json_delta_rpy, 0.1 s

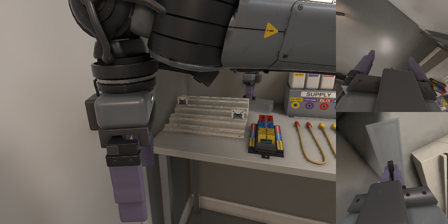R 111 -658 62, 0 0 -100, 62 79 0, 13. L 539 199 221, 0 0 -100, 0 -100 0, 94. Base. Camera 487 438 397, 4 -94 -34, -100 -2 -6

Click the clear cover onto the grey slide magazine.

{"right": {"position": {"x": -0.2, "y": 0.2, "z": 8.3}, "grip": 0.00}}
